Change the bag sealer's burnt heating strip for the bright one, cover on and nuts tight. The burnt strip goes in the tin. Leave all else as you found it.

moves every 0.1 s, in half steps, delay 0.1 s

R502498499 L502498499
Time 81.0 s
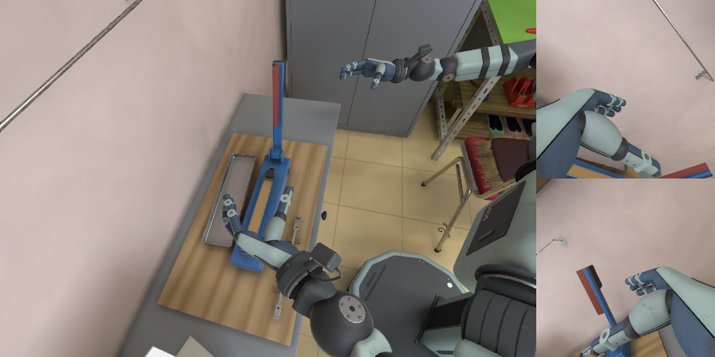C557 R552619406428498431431493572080t513490603i518589604m503590605r489590602e670609404 L488589300499500600599483501081t513510603i518411604m503411605r489410602e530621198

R504498501 L503498501 B500500501
R511498502500502500500 L506498506500502500500 B501501503
R519500506 L508500512 B501502506
R525500511500504500500 L510500518500504500500 B502503509
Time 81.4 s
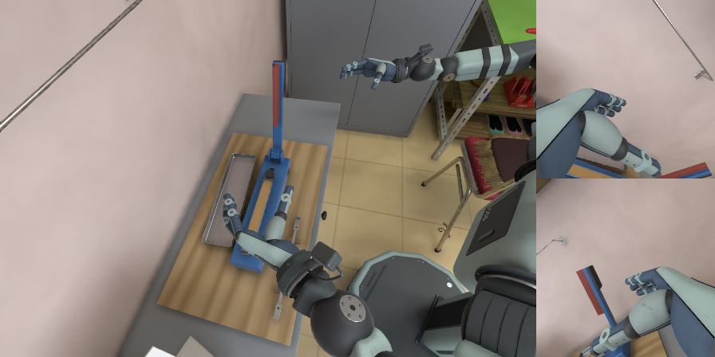C557 R553619406428497431431493572080t513490603i518589604m503590605r489590602e671610404 L488589300499500600598483501081t513510603i518411604m503411605r489410602e530620198

R530498513500504500500 L512498523500504500500 B502504512
R536498514500506500500 L515498529500506500500 B503505514
R543500518500506500500 L519500534500506500500 B504506516
R548498521500508500500 L519500536500508500500 B504506518
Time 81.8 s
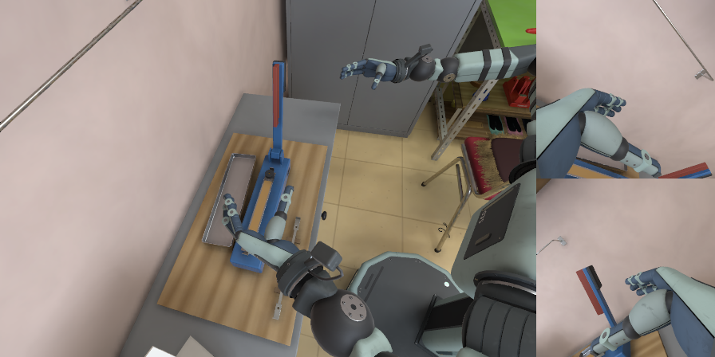C557 R553619406428497431431494572080t513490603i518589604m503590605r489590602e672615403 L488589300499501600598483501081t513510603i518411604m503411605r489410602e529617195

R550498523500508500500 L520498542500508500500 B504506520
R554498523502508499500 L521498542501508502500 B504507522
R557498523502508501500 L524498546500508502500 B504508523
R556498522500508500500 L522500544502508500500 B505507522
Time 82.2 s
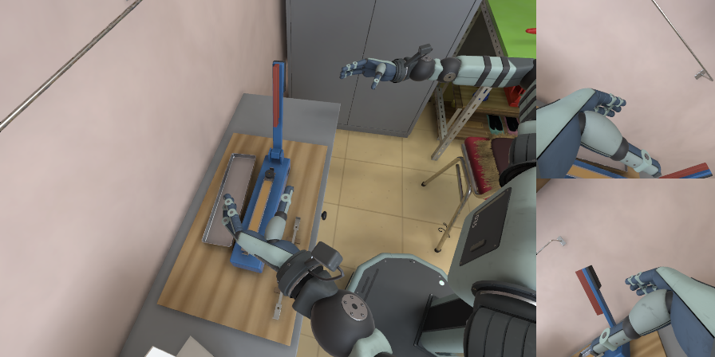C557 R552619406428497431431493572080t513490603i518589604m503590605r489590602e672627399 L488589299499500600599483501081t513510603i518411604m503411605r489410602e529612192

R556500525500508500500 L522500544500510500500 B505507522
R554500526500508500500 L521498545500510500500 B504507522
R553498523500508500500 L522498543500508500500 B504507521
R551498518502508500500 L522498537500506500500 B504507520
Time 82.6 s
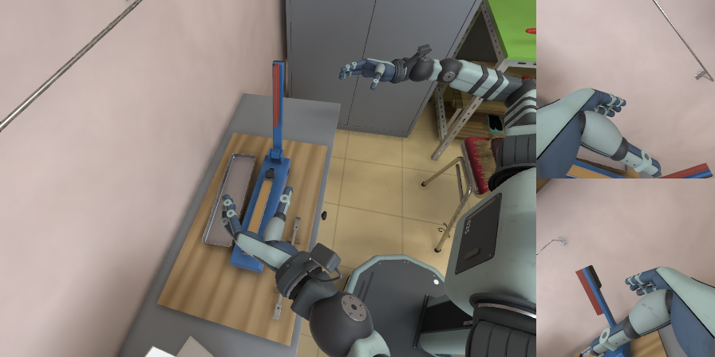C557 R552619406428497430431493572080t513490603i518589604m503590605r489590602e669637396 L487589299499500600599483501081t513510603i518411604m503411605r489410602e528607189

R547500520500508500500 L519498536500506500500 B504506518
R541498519500506500500 L516498532500506500500 B503505516
R534498516500504500500 L513500529500506500500 B503505514
R529498513500504500500 L512500523 B503504512
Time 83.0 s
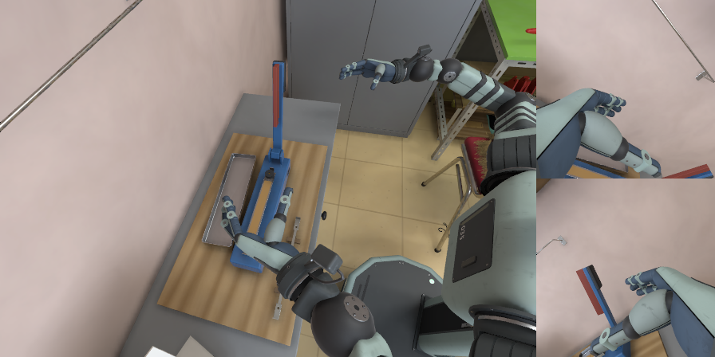C557 R552619406428497430431493572080t513490603i518589604m503590605r489590602e664645391 L488589299498501600599483502081t513510603i518411604m503411605r489410602e527602187

R523498508 L509498515502504500500 B502503509
R514500505500502500500 L507498509 B501502506
R510498503 L504498504
hold
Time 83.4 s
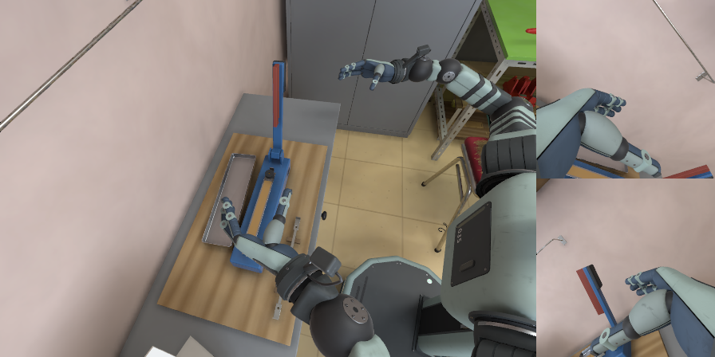C557 R551619406428497430431494572080t513490603i518589604m503590605r489590602e663647390 L487589298498500600598483502081t513510603i518411604m503411605r489410602e527601186

hold
hold
L502500498
hold
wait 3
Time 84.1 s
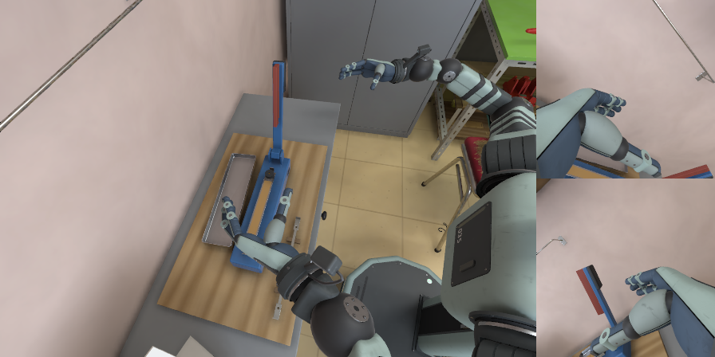C557 R551619406428497430430494572080t513490603i518589604m503590605r489590602e663647390 L487589299498500600598483502081t513510603i518411604m503411605r489410602e527601186

Li501500500r500509501
Lm501500500r500536496
Li502500500m502500500r502554473
Lr502544457
Lr502521462
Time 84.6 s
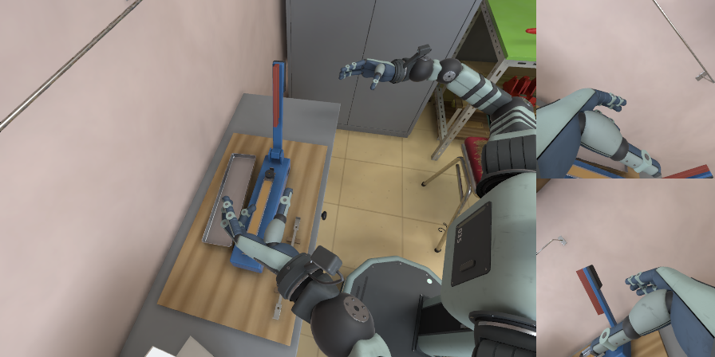C557 R551619406428497430430494572080t513490603i518589604m503590605r489590602e663647390 L487589299498500600598483502081t513510603i520411604m505411605r491463578e527601186

hold
hold
Lr500500496
Lr500499496
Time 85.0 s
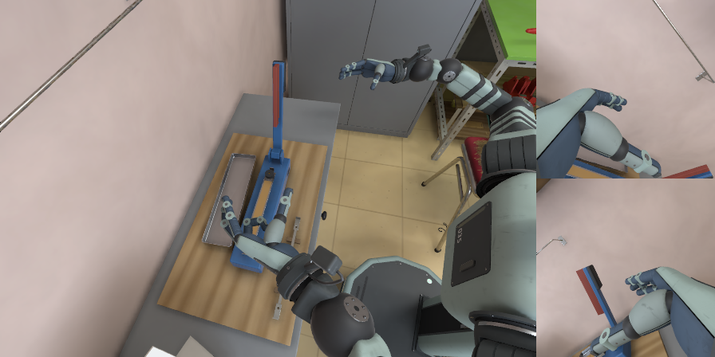C557 R551619406428497430430494572080t513490603i518589604m503590605r489590602e663647390 L487589299498500600598483502081t513511603i520411604m505411605r491467559e527601186

Ri501500500r500491501
Rm501500500r500464495
Ri502500500m502500500r502446473
Rr502456456
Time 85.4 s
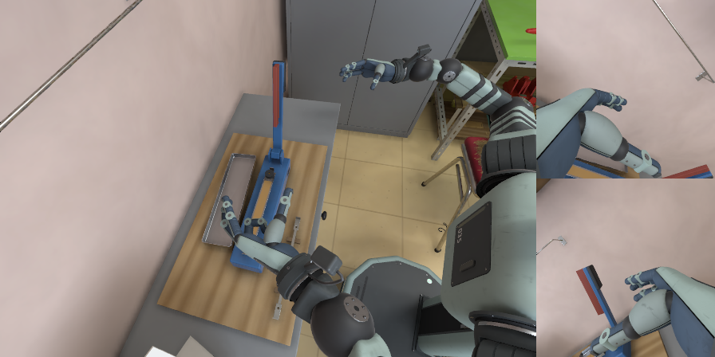C557 R551619406428497430430494572080t513490603i519589604m504590605r489554596e663647390 L487589299498500600598483502081t513511603i520411604m505411605r491466555e527601186

Rr502480460
hold
hold
R500500496i500499501r500500498 L502500498498500500500i500501501
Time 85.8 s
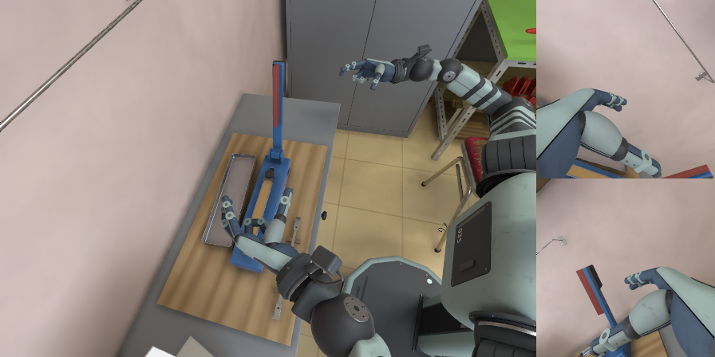C557 R551619406428497430430494572080t513489603i520589604m505590605r491534557e663647390 L487589299498500600598483502081t513511603i520411604m505411605r491466555e527601186

R489504483506498496500t500503501i500494501m500496500 L498510500490500505500t500496501i500506501m500504500
R477508464515496489500t500507501i500490501m500493500 L494522502483500509500t500493501i500510501m500507500
R460512443525494482500t500510501i500489500m500490500 L490536503471502514500t500490501i500511500m500510500
R447510428532492478500t500511500m500489500 L488548505461504519500t500490500m500511500
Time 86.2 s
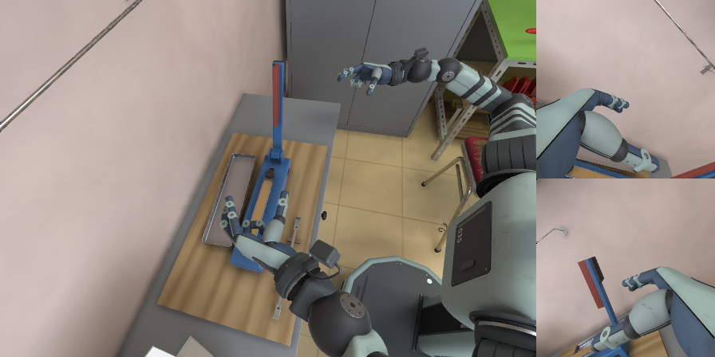C557 R546622399431510429428492569072t513496605i520578606m505583605r491534556e661642393 L486594299498513599599489503072t513504604i520422606m505417605r491466555e526600187

R438506412542490475500t500511500i500494499m500489500 L486556507454504523500t500489500i500506499m500511500
R435500404548488475500t500511500i500493500m500489500 L484560507450504524500t500489500i500507500m500511500
R435496404553488478500t500506500i500495500m500489500 L484560507450506524500t500494500i500505500m500511500
R433494406555488480500t500505500i500495500m500495500 L486560505450508526500t500495500i500505500m500505500
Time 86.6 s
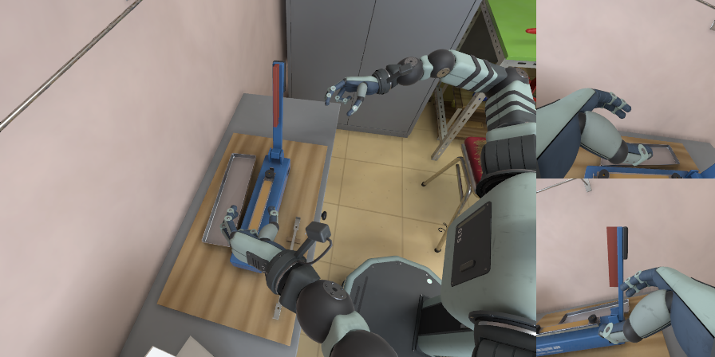C557 R532624379442547433420483557049t513508605i520570605m505569605r491534556e648623402 L482608301496548588600508500049t513492604i520430605m505431605r491466555e524595193

R433498406555488480500t500504500i500495500m500496500 L486562503448508524500t500496500i500505500m500504500
R431504407555490482500t500504500 L484562503448508524500t500496500
R426514411555490484500t500505500i500498500m500497500r500500499 L484560503450508524500t500495500m500503500
R420526417555492484500t501519497i499491499m500490498r500500498 L486560501450508524500t501481497i499509499m500510498r500500498e481482545
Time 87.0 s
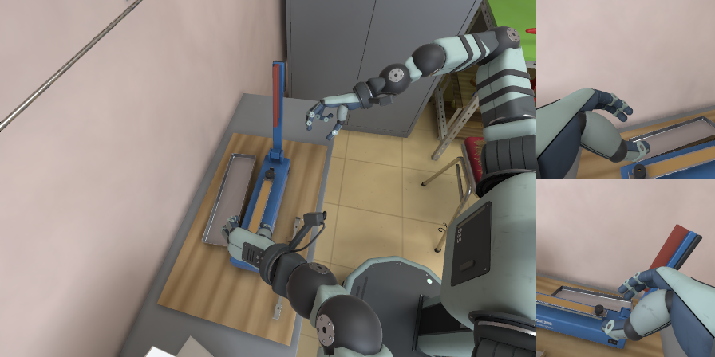C557 R517626361456578456413474541040t513513604i520566605m505565605r491534556e623595401 L478623301489577563596524487040t513487604i520434605m505435605r491466555e521590201

R413542432555496484500t500501500i500499500m501500500r500500499 L486560499450510524500t500499500i500501500m501500500r501500500
R410552448553498486500m500502500 L486560499450510524500m500497500r500500501
R416554472545500489500m500505501r500500501 L488554497453510521500m500495501
R425548491540500493500 L492546499459510517500
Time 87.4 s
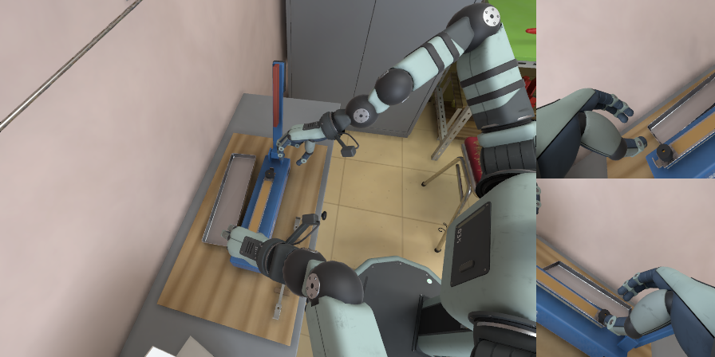C557 R498637351466594489409470528036t513515604i519564605m505564605r491534555e593579384 L474637300478592532589532469037t513485604i519436605m505435605r492466556e518586212

R444534504530500498500 L496534500471508512500
R463520509520502501500 L498524502479506510500
R480508507510502501500 L502512500488504507500
Re490510501
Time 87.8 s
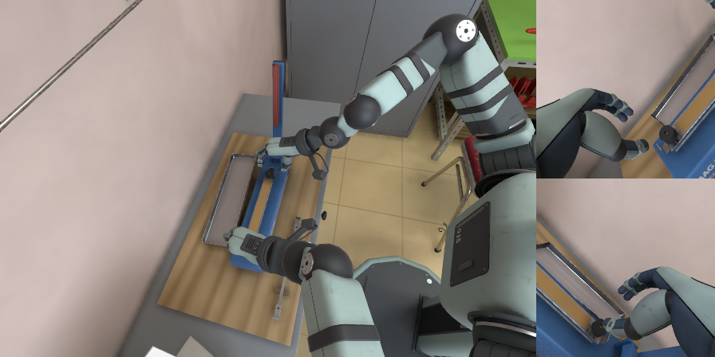C557 R488643353468595505408467523038t513514604i520565605m505565605r491534555e583579376 L473643300472595517585532459038t513486604i520436605m505435605r491466556e517585217

R504498500500500500500
R504498502
hold
hold
L502498502
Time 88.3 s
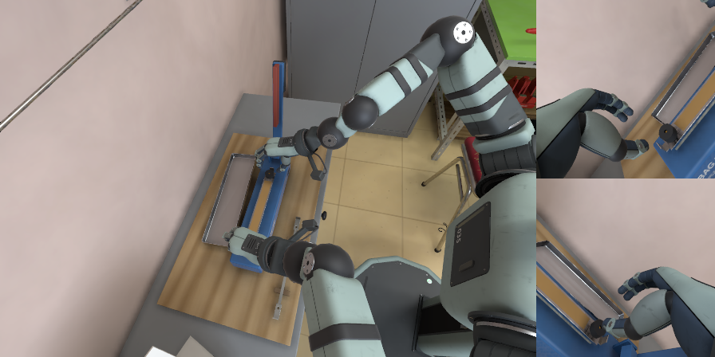C557 R488643353468595505408468523038t513514604i520565605m505565605r491534555e582580377 L473643300472594517585533459039t513486604i520436605m505435605r491466556e517585217

R504498500 L504496502
hold
L504498500
hold
hold
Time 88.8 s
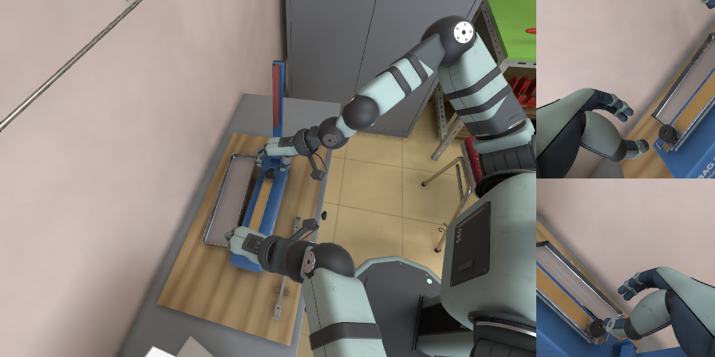C557 R488643353468595505408468523038t513514604i520565605m505565605r491534555e583579377 L473643300472594517585533459039t513486604i520436605m505435605r491466556e517584217

R499514508499494488500 L499512508493498488500
R493530517498486474500 L497526516486496477500
R491536521498484470500 L496532522484496473500
R493534521498484470500 L495532520484496473500
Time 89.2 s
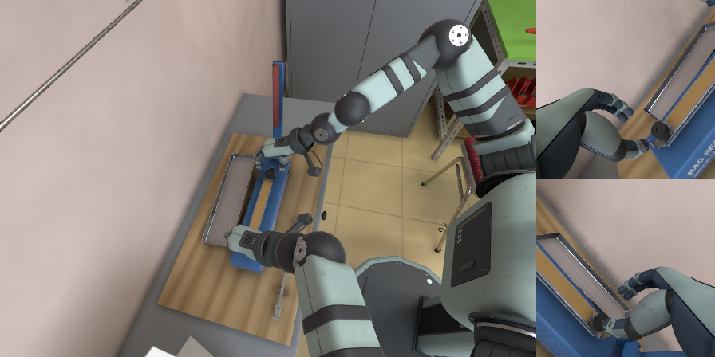C557 R487648356483598502403482516038t513514604i520565605m505565605r491534555e580582377 L473648302485599509589517459039t513486604i520436605m505435605r491466556e515584225

R495532516498484472500 L499532516484498477500
R495534512498486476500 L501532512489498481500
R496536506499492486500 L500534506493498488500
R500534502 L500532502
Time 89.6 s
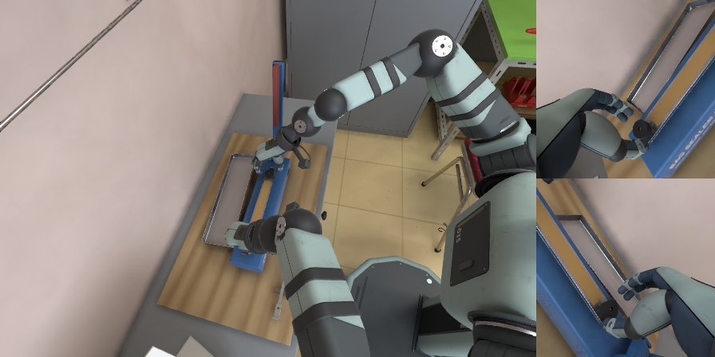C557 R486656358500600500400500507038t513514604i520565605m505565605r491534555e575586376 L472655305500600500592500460039t513486604i520436605m505435605r491466556e513585233

R502520500 L502518500e490518505
R504504500 L504504500500500500500
R504498500
hold
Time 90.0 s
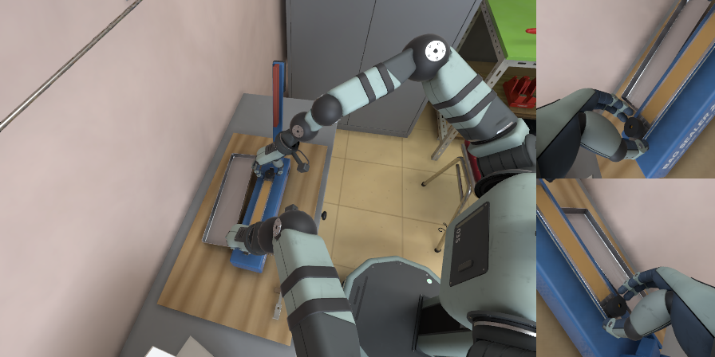C557 R486659359500600500400500507038t513514604i520565605m505565605r491534555e575587376 L472658305500600500592500460039t513486604i520436605m505435605r491466556e512587234

Rt500503500i500498500m500498500 L502498498t500497500i500502500m500502500
R500500494t500502500i500499500m500499500 L498498494t500498500i500501500m500501500
R499498486t501515497i500493499m500493498r500500499 L495496488t501486498i500507499m500507499r500500499
R499498480t500501500i500499500m500498500r501500500 L495496484t500499500i500501500m500502500r501500500
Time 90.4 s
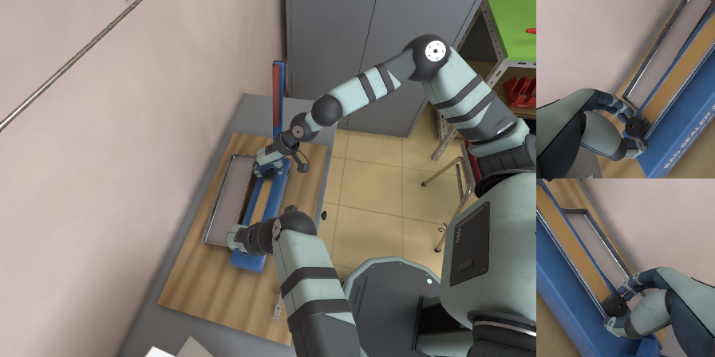C557 R486659357500600500400500507032t513518604i520562605m505563605r491534555e574587375 L472658304500600500592500460032t513482604i520438605m505437605r491466556e512587233

R499498480t500507499i500496499m500496499 L493498482t500493499i500504500m500504499r500500499
R489498485t499496501i500501500m500500501 L483500489t499504500i500499500m500499500r500500501
R480498497 L480500503t500503500r499500500
R486500533i500501501r499500500 L499500536m500499501
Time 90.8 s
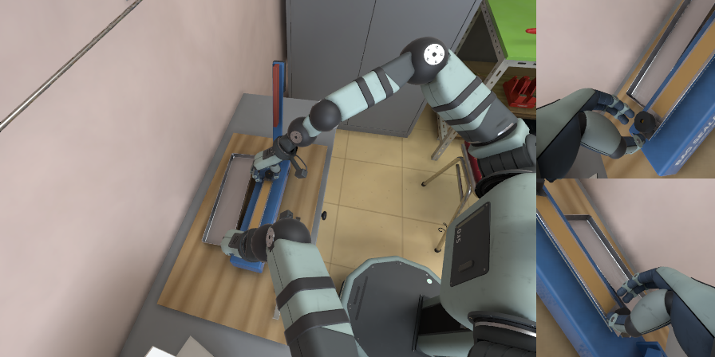C557 R483659354500600500400500507028t513520604i520560605m505560605r492534555e572587372 L468658302500600500592500460028t513480604i520440605m505439605r491466556e512588232

R505500564 L526498560
R532500560 L549496545t503499501r501500500
R548500533 L551496511t507495501
R532500468t495504500e508494505 L517498459t502497500
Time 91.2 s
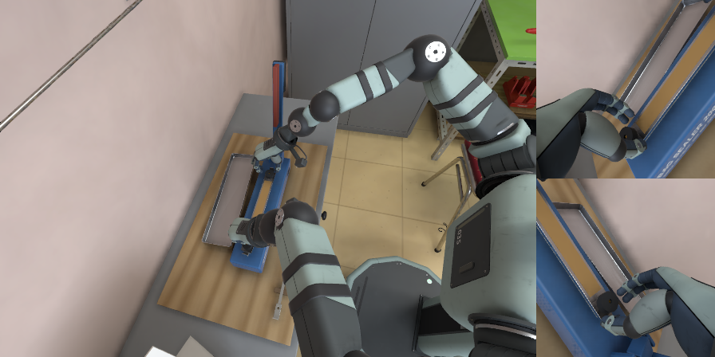C557 R488659364500600500400500507031t513517605i520561606m505560605r491533555e577587378 L476658310500600499591500460031t512483605i520439605m505439606r492466556e513586238

R504496421t499501500e478496475 L479498425t500499500
R475498432i501497499 L456500445
R460498473 L457500489i500503500m499505498
R473496538 L487498545m500502499e492510551
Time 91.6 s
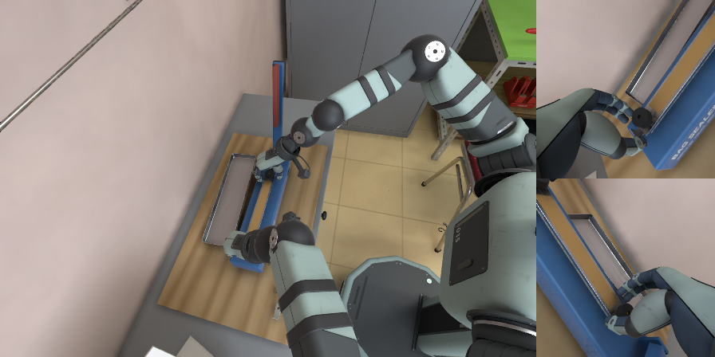C557 R484659353500600500400500507030t512518605i520560605m505561606r491533555e572587373 L469657301500600500592500460031t513482605i520439605m505439605r492466556e512587231

R501502576 L523498573i500501500e497504564
R532500562 L548498549
R548500529t491505500 L549498507t507495500
R531500462t496504499 L517500453m500499500
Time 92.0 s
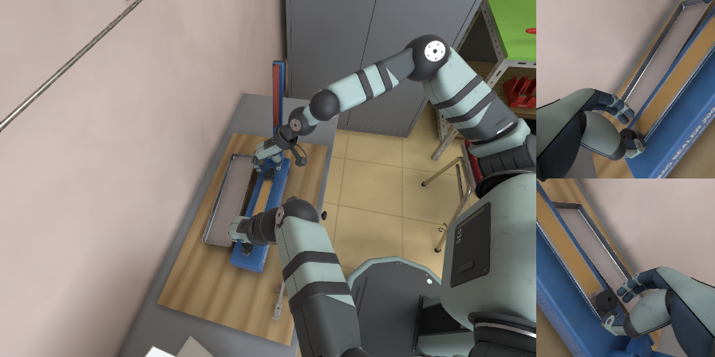C557 R488659364500600499400500507031t513517605i520560605m505560605r491533555e577587379 L476658310500600499591500459030t512482605i520440605m506440605r492466556e513586238

R502496422 L478498423t501499500
R473496430 L454500445
R460498473i501495500 L457500491m499505499
R475498538t500499500i500499500 L489498545
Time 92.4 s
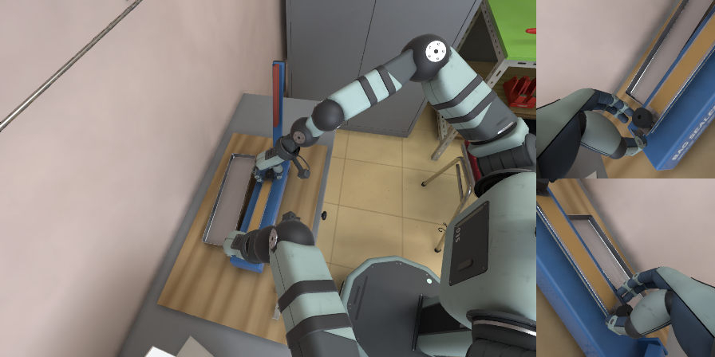C557 R484659353500600500400500507029t512519604i520561605m505561606r491533555e572586373 L469657301500600500592500460030t513482605i520439605m506439605r492466556e512588231

R499500576 L523498571m500501500
R530500562 L548496549t501500500e500498534
R548500531t492504500e532498534 L549498507t506495500
R531500462t495504500 L515500453
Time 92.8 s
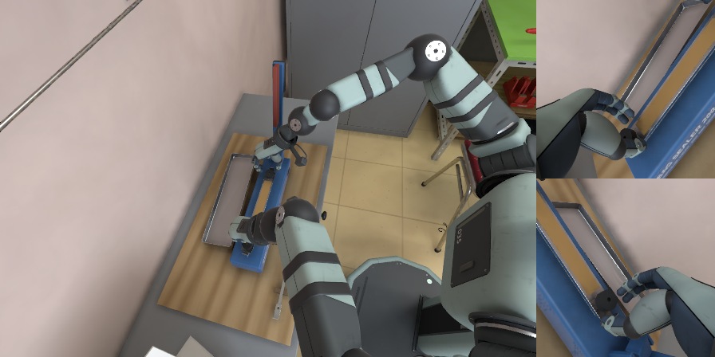C557 R488659364500600499400500507031t514516604i520560605m505560605r491533555e577587379 L476658310500600499591500459031t512483605i520439605m506440605r492466556e512587237

R504496419t499502500 L478498423t500499500
R473496430t499501500 L456500445
R460498473i501495500 L457500491m499505499
R475498538 L487498545
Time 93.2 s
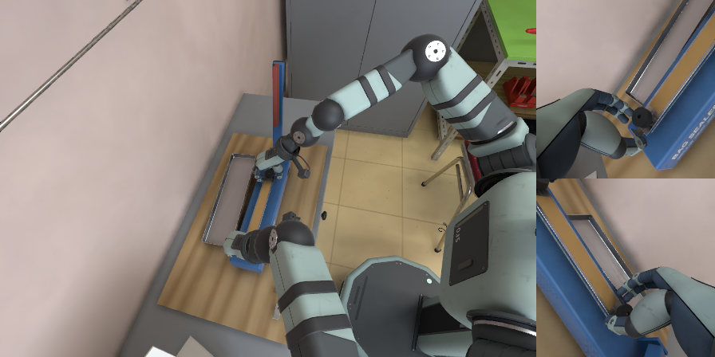C557 R485659353500600500400500507030t512518604i520561605m505561606r491533555e574586374 L470657300500600500592500460031t513482605i520439605m506439605r492466556e512588229

R501502576 L523500573m499500500
R530500562 L548496549t501500500
R546500529t491504500 L549496507t507495500m500499500
R531500462t495504500 L517498453e499504450
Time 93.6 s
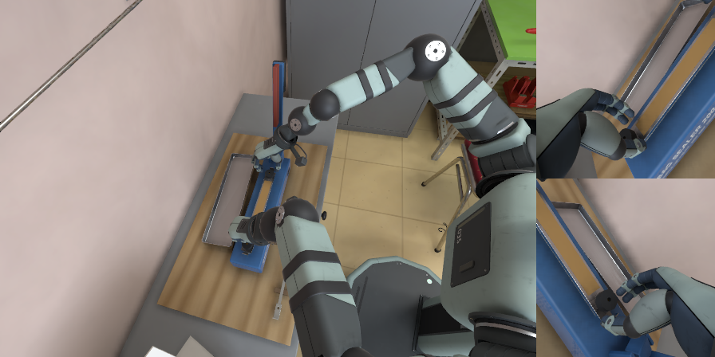C557 R488659364500600499400500507031t514517605i520560606m505560605r491533555e577587378 L476657310500600499591500460031t512483605i520439605m505439605r492466556e513586238

R504496419t499501500 L478498423t501499500
R475496430 L454502445m499504499
R460496475i500495499 L457502491m499506499
R473498538i500499500 L489498545m500502500
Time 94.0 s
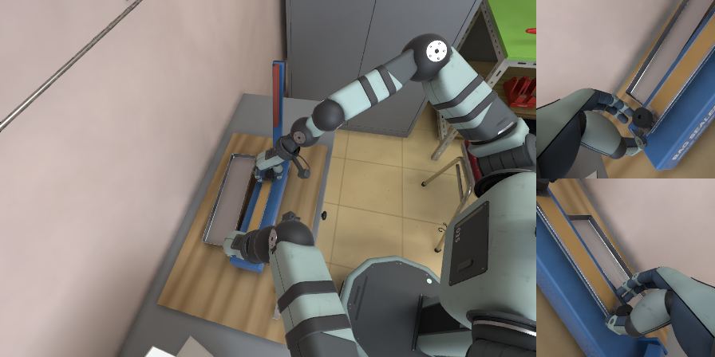C557 R484658353500600500400500507030t512518605i520560606m505561606r491533555e572586372 L469657301500600500592500460030t513482605i520439605m505439605r492466556e512588231

R499502574e508520528 L523498571
R532500562 L548496549t501500500m500499500
R548500531t491504500 L549496507t506495500
R531498462t495504499 L517498453
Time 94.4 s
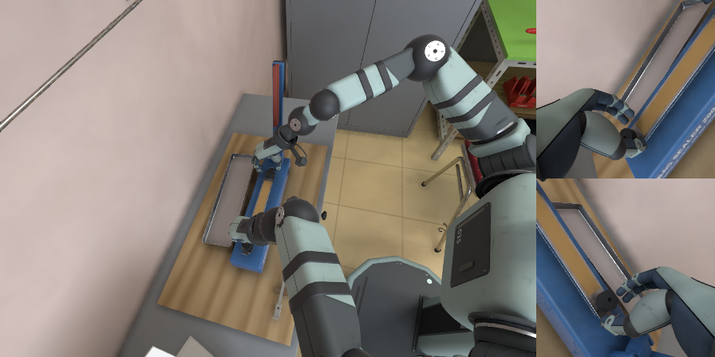C557 R487659364500600500400500507032t515516605i520560606m505560605r491533555e575588377 L475657310500600499591500459031t512483605i520439605m505440605r492466556e513587239

R504496419t498502500 L478498423t500499500
R473498430t499501500 L454502445e491520465
R460498473i500495499 L455502491m499506499
R475498538 L487498545m500502500
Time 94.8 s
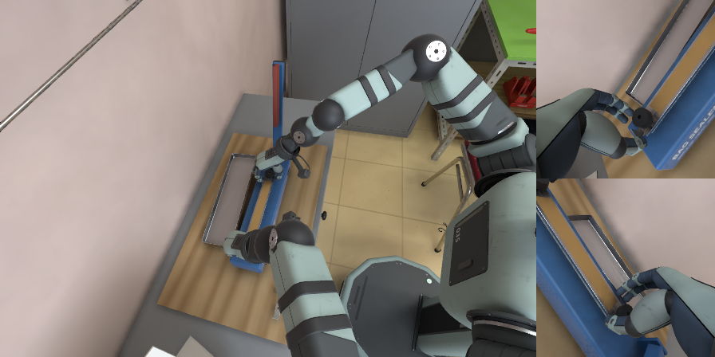C557 R485658353500600500400500507030t512518605i520561606m505561606r491533555e574586374 L470657300500600500592500460031t513482605i520439605m505439605r492466556e512588229

R497500574 L521498571
R518500557i500501500 L535496548
R526502528t491504499 L529496512t507495500m500499500
R516500499t493506499 L513500491
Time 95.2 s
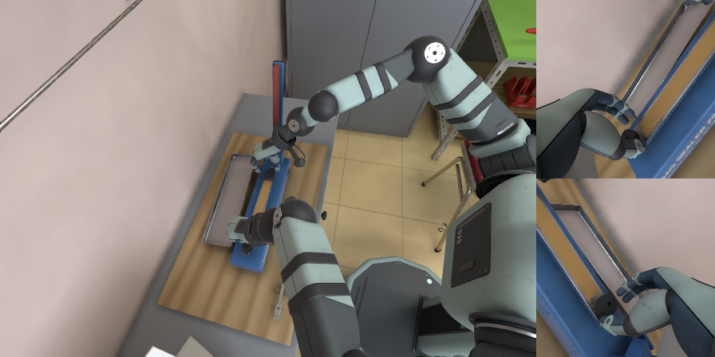C557 R486659363500600500400500507031t514517605i520560605m505560605r491533555e575587377 L474657310500600499591500459031t512483605i520439605m505440605r492466556e512587238

Rt498502500
Rt499500500
hold
hold
